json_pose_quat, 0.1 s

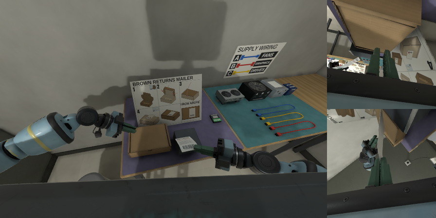R 309 -146 165, 37 89 -25, -41 -8 -91, 0. L 432 140 124, 9 -70 -70, 99 14 -1, 9. Base. Head -2 48. Camera 134 -3 606, 67 -2 -74, -3 -100 0
{"right": {"position": [0.309, -0.146, 0.165], "rotation": [0.614, -0.734, 0.291, -0.011], "gripper": 0.000}, "left": {"position": [0.432, 0.140, 0.124], "rotation": [0.287, 0.602, 0.700, -0.256], "gripper": 0.009}, "base": [0.000, 0.000, 0.000], "head": [-0.035, 0.837]}

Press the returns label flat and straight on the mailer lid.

{"right": {"position": [0.321, -0.122, 0.165], "rotation": [0.614, -0.733, 0.294, -0.013]}, "left": {"position": [0.433, 0.140, 0.124]}, "base": [0.000, 0.000, -0.001], "head": [-0.036, 0.837]}
